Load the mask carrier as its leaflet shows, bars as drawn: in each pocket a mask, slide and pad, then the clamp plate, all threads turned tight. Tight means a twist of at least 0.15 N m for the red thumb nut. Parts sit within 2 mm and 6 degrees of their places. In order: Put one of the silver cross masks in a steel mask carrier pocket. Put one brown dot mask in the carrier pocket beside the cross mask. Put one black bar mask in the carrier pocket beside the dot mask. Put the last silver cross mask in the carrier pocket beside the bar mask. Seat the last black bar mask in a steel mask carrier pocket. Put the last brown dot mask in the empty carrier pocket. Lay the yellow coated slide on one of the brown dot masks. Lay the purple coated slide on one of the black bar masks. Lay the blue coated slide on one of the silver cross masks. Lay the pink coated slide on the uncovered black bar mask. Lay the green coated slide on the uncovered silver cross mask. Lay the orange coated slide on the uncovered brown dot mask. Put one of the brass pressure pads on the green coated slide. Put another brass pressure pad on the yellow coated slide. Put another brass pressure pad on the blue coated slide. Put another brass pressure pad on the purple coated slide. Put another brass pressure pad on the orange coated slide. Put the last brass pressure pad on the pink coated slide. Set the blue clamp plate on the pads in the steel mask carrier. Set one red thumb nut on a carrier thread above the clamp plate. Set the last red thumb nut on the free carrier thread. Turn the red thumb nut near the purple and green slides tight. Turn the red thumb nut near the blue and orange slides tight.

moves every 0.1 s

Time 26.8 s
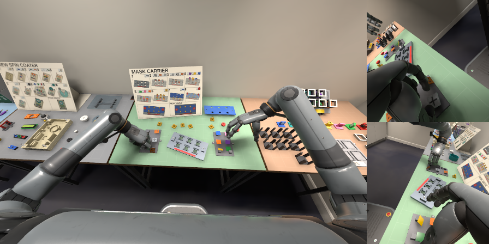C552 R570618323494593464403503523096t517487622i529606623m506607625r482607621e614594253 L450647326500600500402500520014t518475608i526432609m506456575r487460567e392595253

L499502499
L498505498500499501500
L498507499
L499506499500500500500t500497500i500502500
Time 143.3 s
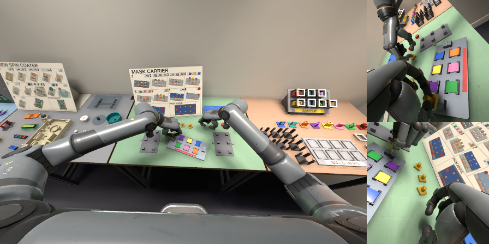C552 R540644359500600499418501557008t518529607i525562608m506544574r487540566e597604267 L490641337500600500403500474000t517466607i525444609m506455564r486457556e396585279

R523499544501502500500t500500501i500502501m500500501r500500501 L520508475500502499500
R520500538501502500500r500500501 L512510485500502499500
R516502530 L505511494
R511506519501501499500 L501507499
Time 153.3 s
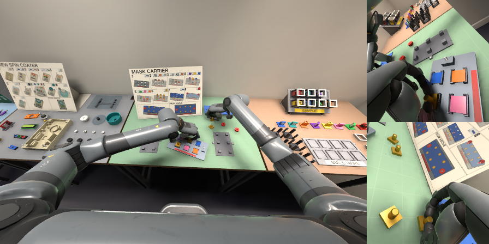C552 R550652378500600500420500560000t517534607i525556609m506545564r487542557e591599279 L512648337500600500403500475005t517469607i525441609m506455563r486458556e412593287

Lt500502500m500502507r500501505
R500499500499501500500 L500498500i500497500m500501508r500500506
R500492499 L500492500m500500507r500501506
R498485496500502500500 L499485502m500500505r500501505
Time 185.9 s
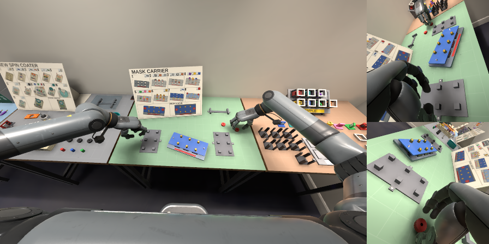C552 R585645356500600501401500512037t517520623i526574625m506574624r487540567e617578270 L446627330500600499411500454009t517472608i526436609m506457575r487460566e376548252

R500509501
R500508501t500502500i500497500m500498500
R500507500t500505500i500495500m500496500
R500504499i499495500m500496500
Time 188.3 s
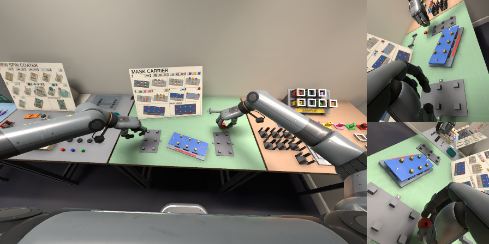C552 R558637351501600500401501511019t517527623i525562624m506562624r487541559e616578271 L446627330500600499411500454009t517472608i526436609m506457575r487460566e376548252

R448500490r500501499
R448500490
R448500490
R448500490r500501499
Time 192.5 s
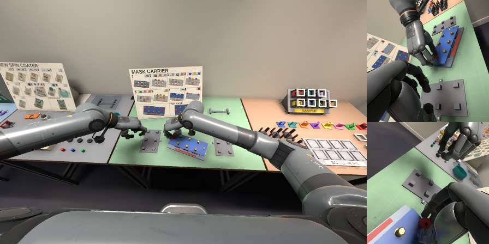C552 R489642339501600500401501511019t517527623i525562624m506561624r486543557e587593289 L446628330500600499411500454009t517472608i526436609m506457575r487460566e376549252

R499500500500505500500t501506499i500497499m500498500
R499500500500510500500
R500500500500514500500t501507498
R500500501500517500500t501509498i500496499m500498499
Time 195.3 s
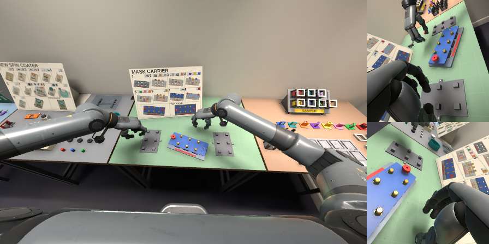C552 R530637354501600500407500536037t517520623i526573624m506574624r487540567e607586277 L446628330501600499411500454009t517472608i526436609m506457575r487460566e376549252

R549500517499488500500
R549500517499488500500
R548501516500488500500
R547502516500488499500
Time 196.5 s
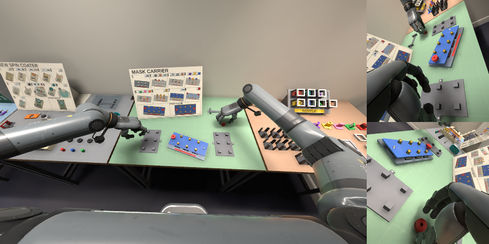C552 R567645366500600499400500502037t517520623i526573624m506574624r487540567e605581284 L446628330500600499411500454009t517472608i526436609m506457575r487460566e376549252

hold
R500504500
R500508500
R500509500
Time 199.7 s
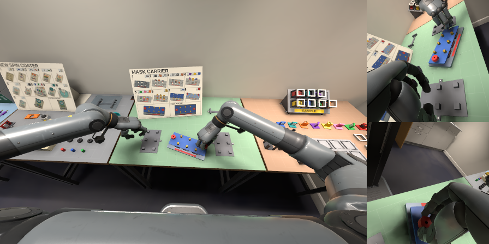C552 R531640324501600500412501452018t517530623i525565625m506563625r487542557e611585274 L446628330501600499411500454009t517472608i526436609m506457575r487460566e376549252

R496502496
hold
hold
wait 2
R501500501501500500500
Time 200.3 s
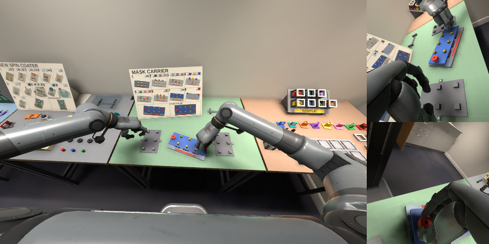C552 R530640323500600500413500451018t517530623i525565625m506563625r487542557e610585274 L446628330500600499411500454009t517472608i526436609m506457575r487460566e376549252

R501501502
R500503501
R500504500
R500504500
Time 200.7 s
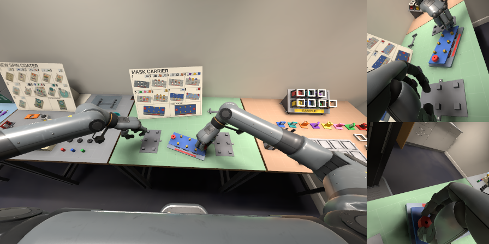C552 R531641324500600500413501451018t517530623i525565625m506563625r487542557e610586274 L446628330500600499411500454009t517472608i526436609m506457575r487460566e376549252

R500503500
R500503500r500501500
R500503500
R500500500
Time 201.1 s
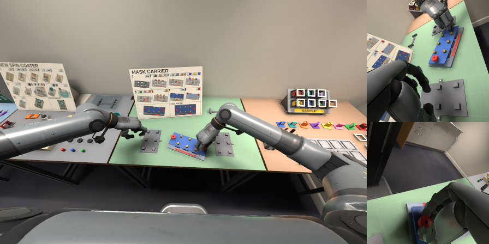C552 R531642324500600501413501452018t517530623i525565625m506563624r486543556e610586274 L446628330500600500411500454009t517472608i526436609m506457575r487460566e376549253

hold
hold
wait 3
Li500500501
Lt500503504i500495507m500500505
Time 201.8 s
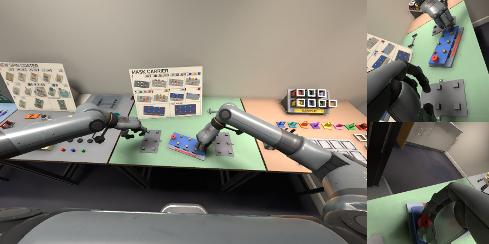C552 R531642324500600500413501451018t517530623i525565625m506563624r486543556e610586274 L446628330501600499411500454009t517472608i526436609m506457575r487460566e376549252

Lt500515513i501481515m500495523
Lt500529515i503467514m500472542
Lt500534510i503466507m500448543
Lt500527502i502479500m500442526
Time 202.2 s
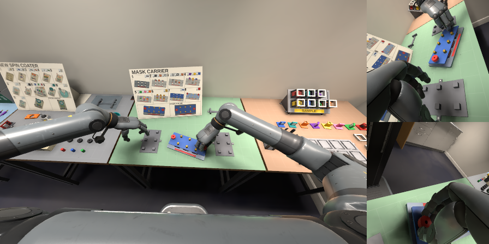C552 R531642324500600500413501451018t517530623i525565625m506563624r486543556e610586274 L446628330500600499411500454076t517503624i529399625m506422622r487460566e376549252

Li501492499m500467508
Lt500507499i500496499m500481500
hold
hold
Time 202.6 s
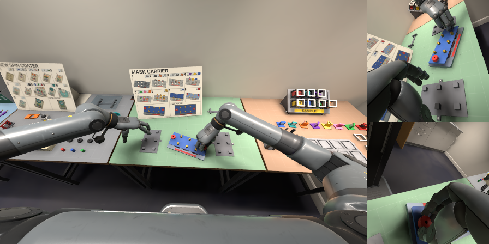C552 R531642324500600500413501451018t517530623i525565625m506563624r486543556e610586274 L446628330500600499411500454096t516513622i529394623m506394625r487460566e376549252

L502500500500498500500t500489502i500504502m500506500
L505501501500497500500t500486502i499510502m500512500
L507502501500495500500t500486502i499511501
L509502502500493500500i499512500m500511500
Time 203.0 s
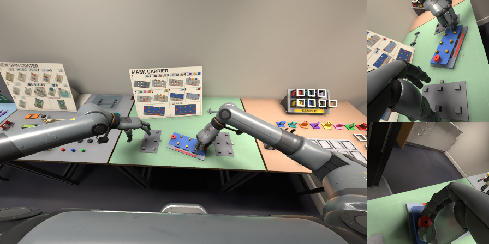C552 R531642324500600500413501451018t517530623i525565625m506563624r486543556e610586274 L448628330500600499413500450082t516502624i528403625m506403625r487460566e376550253

L512502502500490500500i499510499m500511499
L515503502500488500500i499511500m500511500
L518504503500487500500t500498498i499512500m500512500
L520504503500485500500t500494499i499512500m500512500
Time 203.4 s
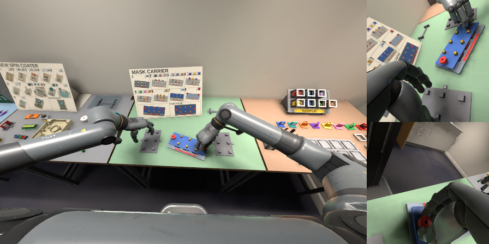C552 R531642324500600500413501451018t517530623i525565625m506563624r486543556e610586274 L455630331500600499425500434061t517496624i527419625m506418625r487460566e376557254

L521504503500484500500t500492499i499510500m500507500
L522504504500483500500t500490500i500505500m500505500
L522504505500483500500t500489500i500503500m500503500
L522504505501483500500t500499500i500502500
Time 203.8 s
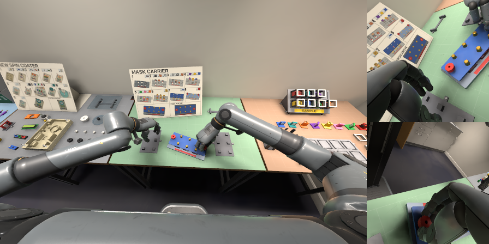C552 R531642324500600500413501451018t517530623i525565625m506563624r486543556e610586274 L464631333500600499442499419044t517486624i526426625m506425625r487460566e380574256

L522505504501483500500t500496499i500504499m500505499r500500499
L522504504500483500500t500497500i500500499m500501500r500500501
L522504504500483500500t500497500i500500499m500501500
L522504504500483500500t500494499i500501500m500501499r500500499
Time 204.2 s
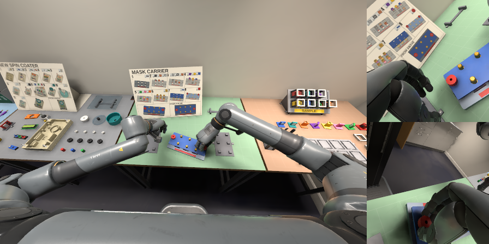C552 R531642324500600500413501451018t517530623i525565625m506563624r486543556e610586274 L475633335501600499469499405038t517482624i526428624m506428624r487460567e390590261

L521504504500484500500t500499500i500498501m500499500r500500499
L520504504500485500500t500496500i500500501m500501500
L518504503500486500500t500500501i500498501m500498501r500500501e523517514
L516503502500488501500
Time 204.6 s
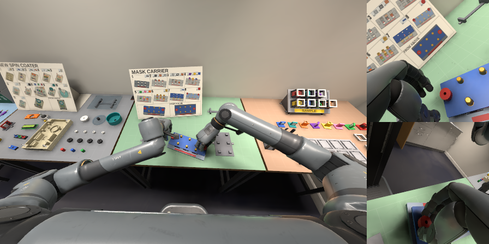C552 R531642324500600500413501451018t517530623i525565625m506563624r486543556e610586274 L483635336501600499491499400036t517479624i526427625m506428625r487460566e401600267

L514502503500490501500t500501500
L512502502500491500500
L510502502500492500500
L508502501500494500500
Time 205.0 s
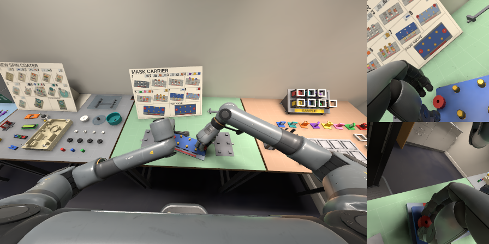C552 R531642324500600500413501451018t517530623i525565625m506563624r486543556e610586274 L488636337500600499504499400037t517480624i526426625m506427625r487460567e409604271

L505503500500497500500
L502503500
hold
hold
hold
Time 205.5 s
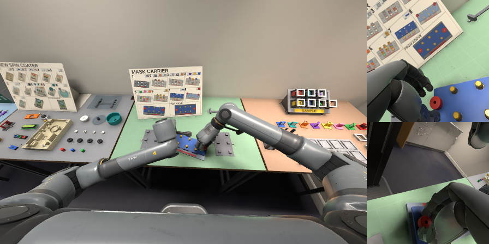C552 R531642324500600500413501451018t517530623i525565625m506563624r486543556e610586274 L489637337500600499506499400037t517480624i526426625m506427625r487460567e411605271

L500504501501499500500
L501509501
L501510500
L501509500t500497500i500504500m500503500
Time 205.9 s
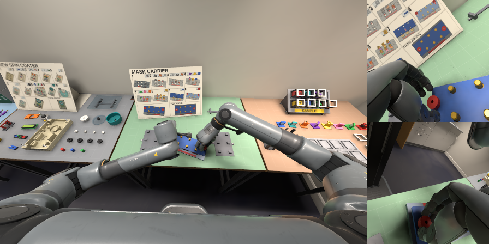C552 R531642324500600500413501451018t517530623i525565625m506563624r486543556e610586274 L489639338500600500507500400037t517480624i526426625m506427625r487460567e411606270

L500508500t500495500i499507500m500505500
L500505500500499500500t500495500m500505500
Lt500496500i499506500m500505500
L500500500t500496500m500505500
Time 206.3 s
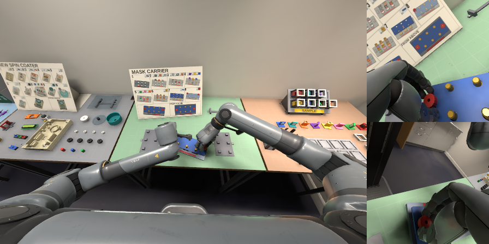C552 R531642324500600500413501451018t517530623i525565625m506563624r486543556e610586274 L489642338500600500508500400026t517475624i525433625m506432625r487460567e412606270

Lt500496500i500502499
Lt500498499i500504498m500501499
Lt500496498i500506498m500502498r500500498
Lt501494498m500503498r500500497
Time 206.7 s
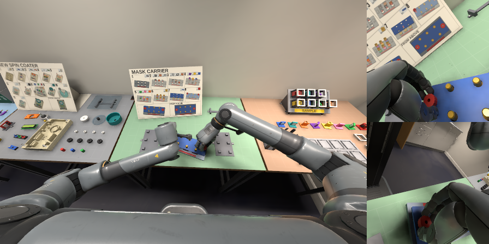C552 R531642324500600500413500451018t517530623i525565625m506563624r486543556e610586274 L489642338500600500508500400021t517472623i525434624m506434624r487460566e412606270

Lt501493499i499506499
Li499507499m500504499r500500497
R500500500500501500500t500512497i499493498m500493498 L500499500500502500500t501492498i499508498m500505499r500500497
R501500500500507501500t501523492i499488496m500489495r500499501 L500500500500508500500t501489497i499510497m500506498
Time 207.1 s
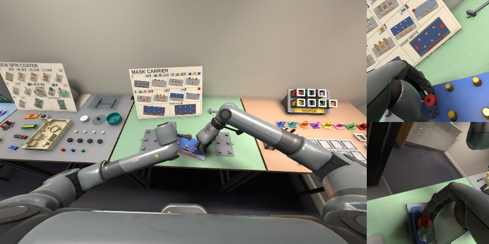C552 R531642324500600500412500453018t517530623i525565625m506563625r486543557e610586274 L489642338500600500505500400019t517471623i525435625m506435624r487460562e411606270

R501500500500516501500t503531487i499484494m500484493 L499500499500516500500t501490497i499508497m500505498r500500497
R500500500500526501500 L499499499500525500500i499508498e476481501
R500500500500533500500t504531487i499484494m500483492r500501499 L499500500500533500500t500491498m500504499r500500497
R500500500500537500500 L499500500500538500500r500499497
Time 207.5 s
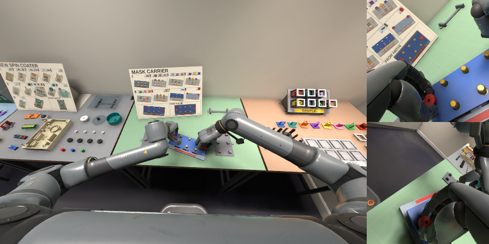C552 R531642324500600500400500493016t516531623i525565624m506563624r486543557e615586266 L489642338500600500464500407018t517470623i525435625m506436624r487460559e402599270

R500500500500540500500 L499499500500541500500t500492498
R500500500500541501500 L499500500500541500500t500493498i499508498
R500500500500541501500e497519467 L499500500500541500500t500494499i499507499m500503499r500499499
R500500500499541500500 L499500500500542500500t500495499m500502499r500498499
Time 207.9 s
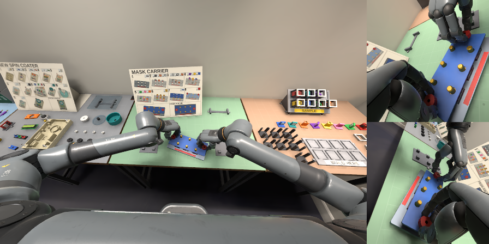C552 R531642323499600500415499553016t516531623i525565624m506562624r486543556e617590252 L489642338499600501416500445019t517471623i525436625m506436624r487458557e394584276

R500500500499541500500 L498500501499541500500t500496499i500506498
R500500501500541500500 L498500502499541500500t500497500i500505499m500501500r500500501
R500500501500541499500 L498500502500541500500t500498500i500504499r500501502
R500500501500541499500t506531487i499484495 L499500501500541500500t499499500r500501503
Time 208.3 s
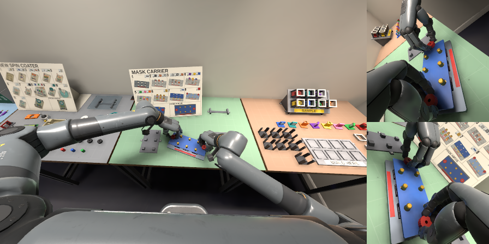C552 R531643323499600500462500592016t516531623i525564624m506562624r486543556e607605240 L488642338500600501400500504020t517471623i525435625m506435625r487458558e396572287

R501500501500541499500 L499500501499541500500m500501500r500501503
R501499501500539499500 L499500501499539501500t499500500m500499500r500501503
R500499502500535500500t503524491i499488496m500488495 L500500501499536501500i500503499m500500499
R500499502500528500500t500509498i500496499m500496499 L500500501500529501500i500501500m500501500r500500499
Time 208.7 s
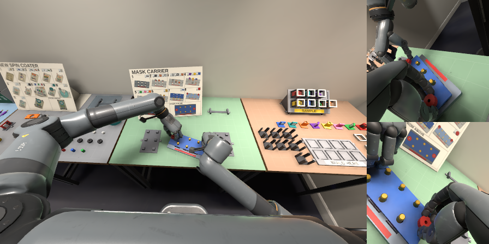C552 R531643323499600500512500599016t518530623i525564624m506561624r486543556e590617235 L489642338500600500415500552021t516472624i525435625m506435625r487459561e406573296

R500499501500521499500t499500500i500501500m500501500 L500500501500522500500t501500500i500499500m500501500r500499498
R500499501500512499500t499499500i500502500m500502500 L500500500499513500500t500501500i500498500m500499500
R500500501i500502500m500502500 L500500500t500502500i500498500m500497500
Rt500499499i500503500m500503500 Lt500503500i500498500m500497500
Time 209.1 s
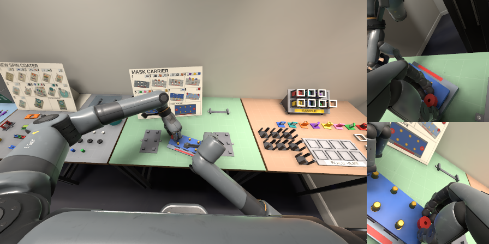C552 R531642323499600500532500595021t517527624i525566624m506563625r486543556e583620236 L489642338501600500428501569023t517473624i525433625m506434624r487458559e411574299

Rt500495499i501506500m500507500r500499502 Lt500506500i501494500m500494500r500501501
Rt500493500i501506500m500508500r500499505 L500500500r500501504
Rt500494500i500503500r500499505 Li500496499r500501505
Rt500498500r500499505 Li500499499r500501505
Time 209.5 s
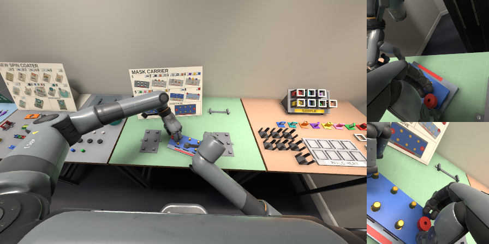C552 R531642323499600500532500595034t517521623i526572625m506571625r487542560e583620236 L489642338500600500428501569034t517478624i526427625m506428625r487459562e411574299

R499499499501491499500r500499505 L500500500500491500500r500501504
R498499498501478499500r500499504 L499499501500478500500
R499499498500464499500r500499503e540481501 L499497500500464500500r500500502
R501498499500453499500r500499502 L499497499501453501500
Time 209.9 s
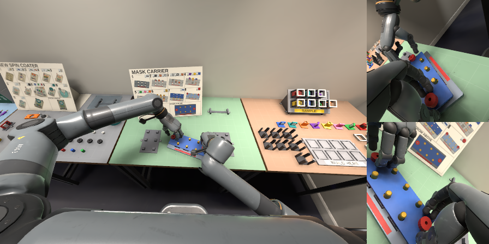C552 R530642323501600500501500600034t517521623i526572625m506572625r487541565e593615236 L488642338500600500410500543034t517479624i526427624m506428625r487460566e405573295

R501498499500450500500 L500498498501450500500
R501499499500452501500 L501499498500452499500i500501500e475502473
R501499500500453501500 L501500498500454499500e483517471
R501499501500454501500 L501500498501455499500
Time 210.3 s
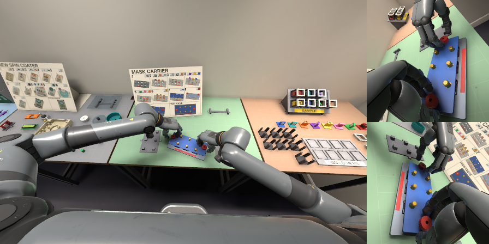C552 R531642323501600501427500568034t517521623i526572625m506572625r487540566e612599244 L488641338499600499407498463034t517479624i526428624m506428625r487460567e394575283

R501499502499454500500 L501500499501455499500
R502500502499451500500e511466542 L502500499501451499500
R502499502499447500500 L502500499501446500500
R501499502499449501500 L501500500501448500500
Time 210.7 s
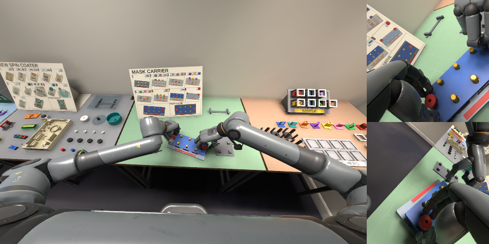C552 R531642323502600501400502500034t517521623i526572625m506572625r487540566e618584261 L489641338500600499457499410034t517479624i526428624m506428625r487460567e397592273

R499500502499454501500m500499500 L501501501501454500500t500499500m500501500
R499502500499464500500t500504500i500496500m500495500 L501503500501464501500t500495500i500504500m500505500
R499502500499475500500 L500503499500475501500
R500501500500491500500i500495500m500495500 L500502499500491501500t500495500i500504500m500505500
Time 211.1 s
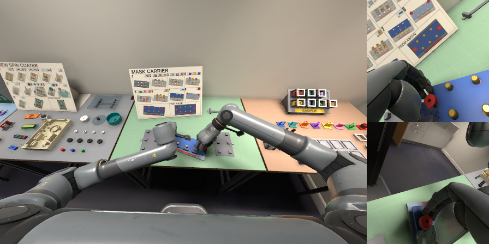C552 R531642323500600501411500454027t517525623i525569625m506568625r487540567e611584273 L489642338501600500503500400026t517475624i525432624m506432625r487460567e409604270

R500500499500508500500t500503501i500496500m500496500 L500501499500508501500t500496500i500504500m500504500
R500500499500522500500i500501500 L499500500500522501500t501495499i500502500m500502499r500500499
R500499499500531500500t500503500i500501500m500499500 L499499500500531500500t501486496i499506498m500506497r500500497e473476502
R500500499500537500500i500498499m500498499 L500499500500537500500t502481493i499509497m500509496
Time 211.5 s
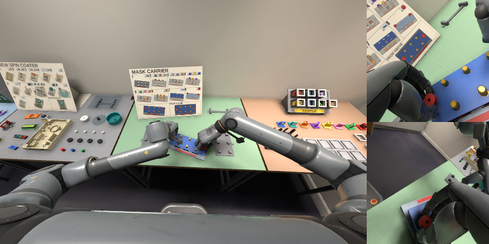C552 R531642323501600501401501489024t517527624i525568625m506566625r487540566e615584268 L489642338499600500468500405018t517470623i525434624m506436623r487460565e403599271

R500501499500540500500t500507498i500494499m500495498r500501498 L499499500500540500500t500489497i500506499m500505499r500500497
R500500499500541501500t501511496i499492498m500493497r500500497e508509467 L499499500500542499500t501488496i499507498m500505498r500500497
R500500499501541501500t501513496i499492498m500492497 L500499500500542499500m500506498r500500497
R499500499501541500500t502511497r500500497 L500499501500541500500t501488497i499508498m500507498r500500497
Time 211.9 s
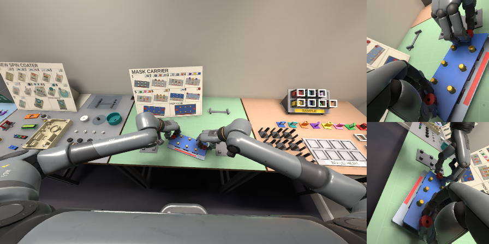C552 R531643323501600500413500549018t517531622i525566624m506565624r487540564e619587254 L489642338499600500418500442018t517469622i525434624m506436624r487460561e394584276

R499499499501541500500t502512497i499492498m500492497r500500497e484534466 L500499501499541500500r500500497
R500499499501542500500 L499499501499541500500
R500499500500542500500t502511497r500500497 L499499501500541500500t500490497i500506498m500505498r500499497
R499499500500541500500t501510498m500493498 L499500501500541500500t500492498i500505499m500504499e518496522
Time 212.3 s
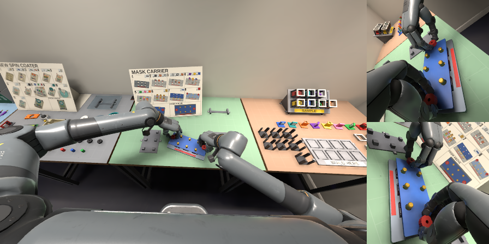C552 R531643323500600500458500591018t517531623i525565624m506564624r487540560e609603241 L488642338499600501400499501018t518469623i525434624m506436624r487459558e395571287

R499499500500541499500t501508498i499493499m500494498r500501497 L500500501499542500500t499494498m500503499
R499499500500539499500t501508498i500494499 L500500501499540500500t499494499r500499499
R499499500501536500500t501506498i500495499m500496498 L500500501499537501500t499495499i500505499m500503499r500499499
R499499500501531500500t500503499i500498499m500498499 L500500501500531501500t500498500i500502500m500501500
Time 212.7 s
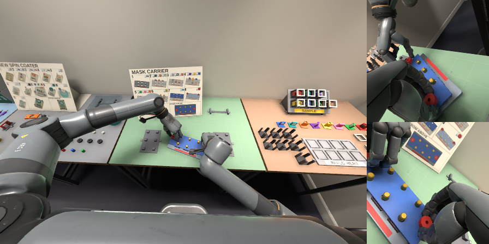C552 R530643322500600501514499599019t517530623i525565625m506564624r487541558e592616236 L489642338500600500417500555019t517470623i525434625m506436624r487458556e406573296

R500499500500525499500t500501500i500501500m500501500r500499501 L500500500500525501500t501500500i500499500m500501500r500501501
R499499500500515499500t500499500 L499500500500515501500t500501500m500499500r500501501
R499500500t500499500i500502500m500502500 L499500500499506500500t500501500i500498500m500498500
Rt501498500i500503500m500502500 Lt500502500i500498500m500497500
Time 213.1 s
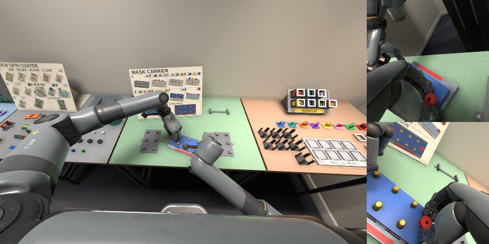C552 R530643323500600501533499595022t516528623i525566625m506566625r487540559e583619236 L488642338501600500428500570022t518471623i525432625m506434625r487459557e411574299

Rt501496500i500504500m500504500 Lt500504500i500496500m500496500
Rt500495500i500504500m500506500r500500504 Lt500506500i500496500m500494500r500501504
Rt500495500r500500505 Li500498500r500501505
Ri500502500r500500506 Lt499504500r500501506
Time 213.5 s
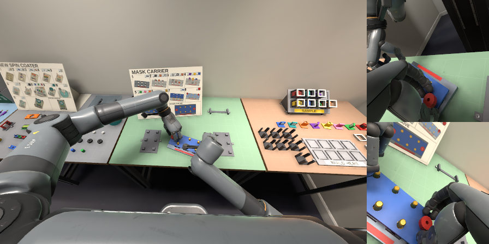C552 R530643323501600501532499595032t517523623i526571625m506572625r487540563e583619237 L488642338500600500428501570032t517477623i526428625m506428625r487460561e411574299

R501499500499493500500r500500504 L501499500500493501500r500500506
R501498499499481500500r500500503e523491501 L501498500500481501500
R500498499500468500500 L500498500500468500500e475494484
R500498499500455501500 L499498499501455500500r500500501
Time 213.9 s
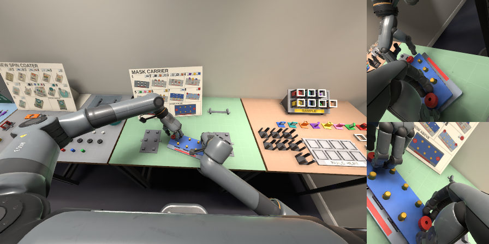C552 R530642322501600500505500600034t517522623i526572625m506572625r487540566e592615237 L488642338499600499412500548034t517478623i526428625m506427625r487460566e406573296

R501498499500450501500 L500498498501450500500
R501498499500452501500 L501499497500452499500
R501499500500455501500 L501499498500455499500e481514472
R501500501500455501500 L501500498501456499500
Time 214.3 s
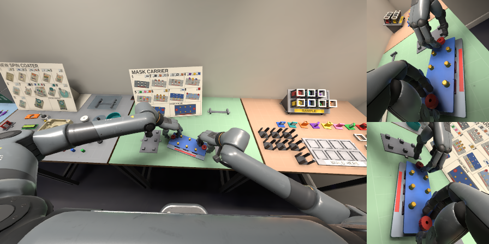C552 R531642322501600500431500572034t517522623i526572625m506572625r487540567e612599243 L488641338499600499405498469034t517478623i526428625m506427625r487460566e394573285

R501500501500455501500 L501500499501455499500
R501499502500453500500 L501500499501453500500
R502499502499449500500e502473542 L501500499501449500500
R502499503499449501500 L502500500501447500500
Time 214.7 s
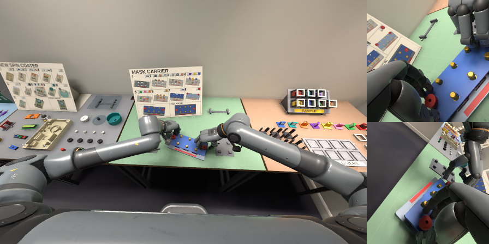C552 R531642323501600501400501507034t517522623i526572625m506572625r487540567e618585260 L489641337500600499450499413034t517478623i526428625m506427625r487460566e396589274

R500500502499453501500 L502501500501451500500
R499501501500460501500t500503500i500496500m500496500 L501502500501460501500t500496500i500505500m500505500
R499502500499470501500t500504500i500495500m500495500 L500503500501471501500i499506500
R499502499499484500500m500495500 L500503499501484501500t500496500i499506500m500505500
